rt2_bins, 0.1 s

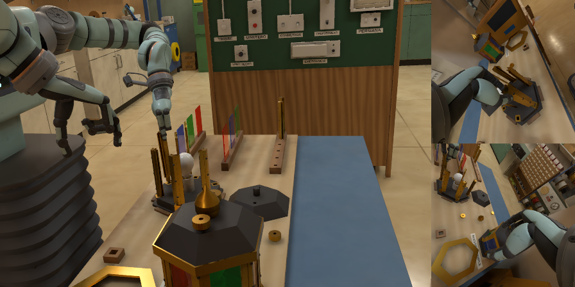R 410 -250 289, 0 0 -100, 80 60 0, 40, tips 13 3 104, 13 75 105, 5 37 62. L 370 131 166, 0 0 -100, -48 88 0, 0, tips 13 -29 104, 14 -45 106, 6 -38 53. Base. Camera 731 -760 491, -24 91 -35, 97 22 -8

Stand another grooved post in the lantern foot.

0 128 128 128 128 128 128 127 128 128 128 128 128 128 128 128 128 128 128 128 128 128 129 255 128 128 128 128 128 128 128 128 128 128 128 128
